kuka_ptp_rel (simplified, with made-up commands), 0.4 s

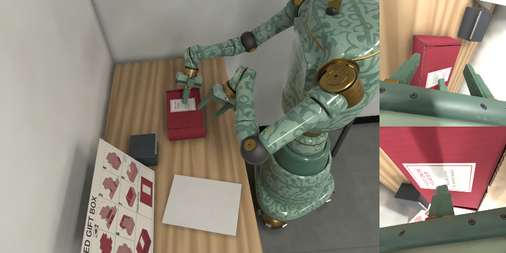R joints 48 11 -38 77 77 -89 -42, 575 -28 102, 24 52 -82, -93 -12 -35, 0. L joints 64 28 -79 125 71 -132 46, 460 96 176, 64 8 -76, 76 9 65, 80. Torso joints 358. Base. Camera 414 914 1099, 10 -62 -78, -99 -6 -8

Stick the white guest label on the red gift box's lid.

R: PTP_REL {A1 -3.69, A2 1.82, A3 -0.60, A4 4.46, A5 -1.39, A6 1.07, A7 1.01}
L: PTP_REL {A1 0.00, A2 0.03, A3 -0.01, A4 -0.03, A5 -0.06, A6 0.12, A7 -0.08}
